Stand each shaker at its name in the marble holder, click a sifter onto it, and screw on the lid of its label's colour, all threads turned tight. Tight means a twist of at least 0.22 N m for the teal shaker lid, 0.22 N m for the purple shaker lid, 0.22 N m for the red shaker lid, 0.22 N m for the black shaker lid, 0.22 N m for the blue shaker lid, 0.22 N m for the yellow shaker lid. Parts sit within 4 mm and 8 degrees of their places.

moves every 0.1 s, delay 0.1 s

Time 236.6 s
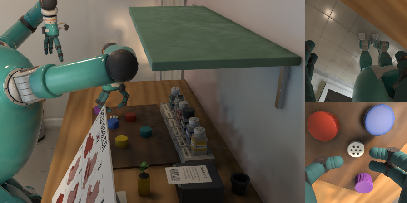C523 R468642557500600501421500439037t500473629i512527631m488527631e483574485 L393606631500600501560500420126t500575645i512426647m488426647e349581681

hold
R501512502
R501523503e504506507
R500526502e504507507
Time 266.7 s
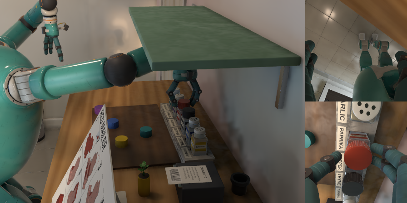C523 R535625533500600500595500532045t500468645i512530647m488530647e483576481 L393607631500600501560500420126t500575645i512426647m488426647e349581681

Rt500505500i500495500m500495500
Rt500505500i500495500m500495500
Rt500501500i500495500m500501500
R500500500500503500500t500507498i500495499m500495499
R500500500499516500500t500520493i500486495m500485495
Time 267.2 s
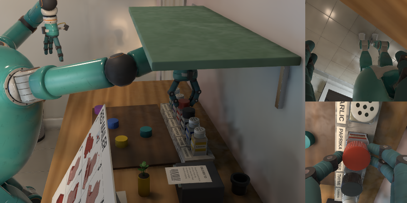C523 R535625534500600500595500532037t500472646i512526647m488526647e483576481 L393607631500600501560500420126t500575645i512426647m488426647e349581681

R499501501499532500500t500531486i500477491m500475491
R499500501499545500500t500533485i500474490m500474490
R500500500499551500500t500533485i500474490m500473490e499496501
R500500501499554500500
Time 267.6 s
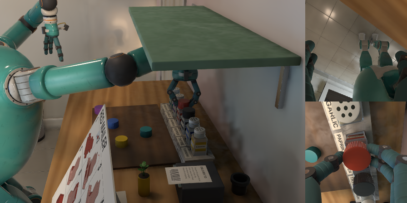C523 R535625534500600500599500489033t500474645i512524646m488525646e483576482 L393607631500600501560500420126t500575645i512426647m488426647e349581681

R500500501500555500500
R500500501500555501500
R500500500500554501500
R500500501500554500500
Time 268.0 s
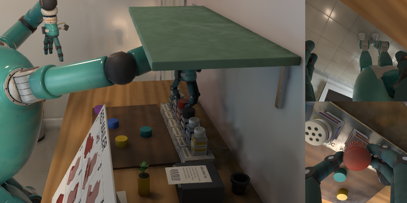C523 R535625534500600500560500420033t500475645i512524646m488525646e483575482 L393607631500600501560500420126t500575645i512426647m488426647e349581681

R500500500499555500500e499495501
R500500500499555500500
R501500501500555500500
R501500500500554500500
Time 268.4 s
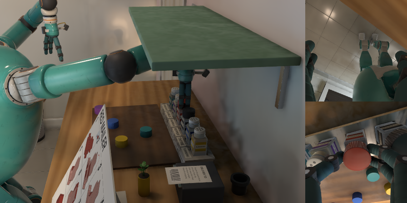C523 R535625534500600500483500401033t500475645i512524646m488525646e483574482 L393606631500600501560500420126t500575645i512426647m488426647e349581681

R500500500500554501500
R500500500500555501500
R500500500499555500500
R500500499499555500500e498496499
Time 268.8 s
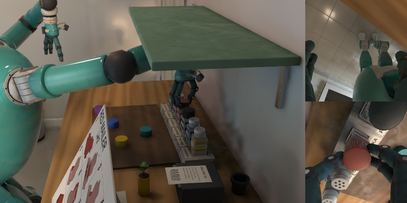C523 R536625534500600500416500445033t500475645i512524646m488525646e483574482 L393607631500600501560500420126t500575645i512426647m488426647e349581681

R500500499500555500500
R500500500500554500500
R500500500500554501500
R499500500499555501500
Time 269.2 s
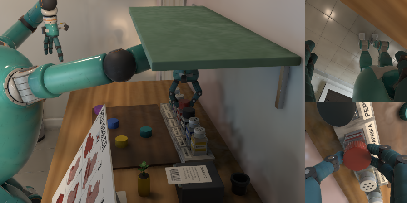C523 R536625534501600500403500523033t500475645i512524646m488525646e482573482 L393607631500600501560500420126t500575645i512426647m488426647e349581681

R499500500499555500500e498495500
R499500500500555500500
R499500500500553500500
R500500500500542500500
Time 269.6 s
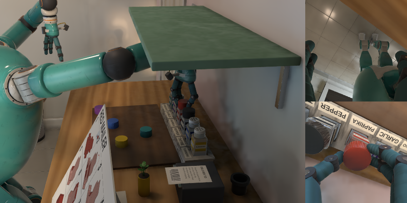C523 R535625533501600500451501587033t500475645i512524646m488525646e482572482 L393607631500600501560500420126t500575645i512426647m488426647e349581681

R500500501500529500500
R500500501500522500500
R500500500500518500500
R500500500501511500500
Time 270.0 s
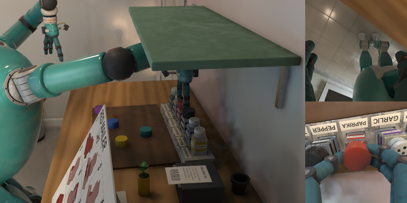C523 R535625533501600499498501600033t500474645i512524646m488525646e482572482 L393607631500600501560500420126t500575645i512426647m488426647e349581681

R500500500501505500500
hold
hold
R500499501t500525490i500480493m500479493
R500498501t500509497i500493498m500493498
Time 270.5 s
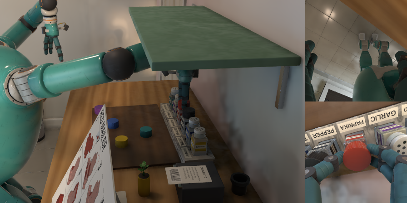C523 R535625533501600500507500600034t500474645i512524646m488525646e482572482 L393607631500600501560500420126t500575645i512426647m488426647e349581681

Rt500499500i500501500m500501500
R500497501t500498500i500502500m500502500
Rt500498500i500503500m500503500
R500498500t500497500i500504500m500504500
Rt500491500i500511500m500508500
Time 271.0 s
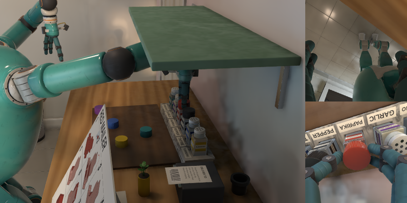C523 R535625534501600500508500600040t500470645i512527647m488528647e482572482 L393607631500600501560500420126t500575645i512426647m488426647e348581681

R500499499t500492500i500509500
R495501500t500496500i500506500
R488503501500499501500t500499500
R483502502
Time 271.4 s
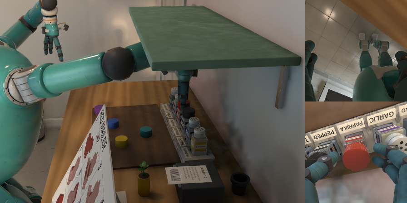C523 R534625534501600500509500600055t500463645i512535647m488535646e481571481 L393607631500600501560500420126t500575645i512426647m488426647e349581681

R480501501500499500500
R480503498500498501500
R481506495500496502500
R477512490501491504500
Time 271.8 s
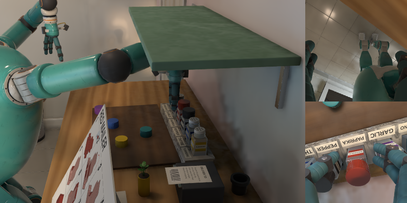C523 R525626533499600500506500600055t500463645i512536647m488535646e479572476 L393607631500600501560500420126t500575645i512426647m488426647e349581681

R471517485501486506500
R468518486501483507500
R467515492501480507500
R466510503499477507500
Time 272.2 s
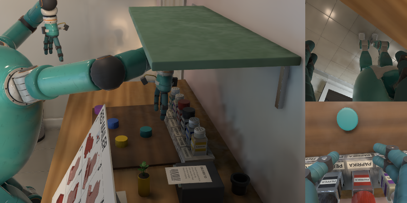C523 R513633528491600500484498599055t500463645i512536647m488535646e475574468 L393607631500600501560500420126t500575645i512426647m488426647e348581681

R465505514498474507500e504496508
R464501524497471506500e509493519
R464498529497471506500
R470499527497476505500
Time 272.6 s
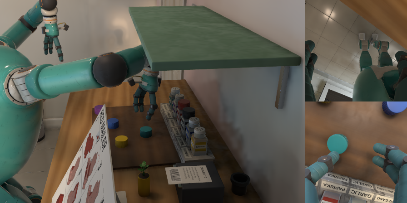C523 R497635535484598492446498584055t500463645i512536647m488535646e477573471 L393607631500600501560500420126t500575645i512426647m488426647e348581681

R478498521498482503500
R488499511499490502500
hold
R500500500500500500500
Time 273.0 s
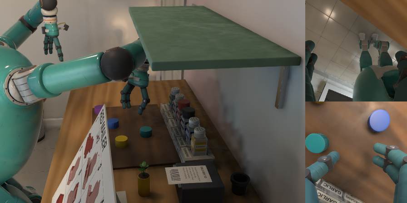C523 R489634543482597485428497570055t500463645i512536647m488535646e481571480 L393607631500600501560500420126t500575645i512426647m488426647e349581681

hold
B499500500
B493503500
B484507500
B481508500
